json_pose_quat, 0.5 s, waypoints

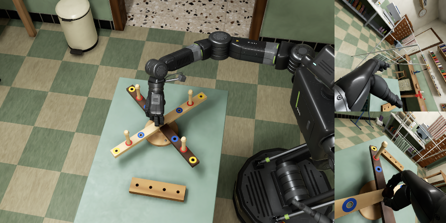R 629 -158 112, 0 -1 -100, 24 97 -1, 28, tips 15 24 124, 24 66 126, 6 67 126, -9 40 65, -21 39 58. L 329 420 378, 88 -47 -6, -42 -84 34, 96, tips 15 12 123, 21 -106 124, 4 -106 125, -13 -107 122, -28 -104 102. Base. Camera 686 693 1464, -6 -54 -84, -99 16 -4
{"right": {"position": [0.629, -0.158, 0.112], "rotation": [0.001, 0.123, 0.992, -0.006], "gripper": 0.028, "thumb": [0.015, 0.024, 0.124], "index": [0.024, 0.066, 0.126], "middle": [0.006, 0.067, 0.126], "ring": [-0.009, 0.040, 0.065], "little": [-0.021, 0.039, 0.058]}, "left": {"position": [0.329, 0.420, 0.378], "rotation": [0.277, 0.725, -0.051, 0.629], "gripper": 0.096, "thumb": [0.015, 0.012, 0.123], "index": [0.021, -0.106, 0.124], "middle": [0.004, -0.106, 0.125], "ring": [-0.013, -0.107, 0.122], "little": [-0.028, -0.104, 0.102]}, "base": [0.000, 0.000, 0.000]}

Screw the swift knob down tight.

{"right": {"position": [0.630, -0.158, 0.112], "rotation": [0.000, 0.548, 0.836, -0.002], "gripper": 0.012, "thumb": [0.017, 0.042, 0.120], "index": [0.023, 0.056, 0.123], "middle": [0.006, 0.057, 0.122], "ring": [-0.010, 0.040, 0.059], "little": [-0.020, 0.040, 0.054]}, "left": {"position": [0.329, 0.420, 0.377]}}
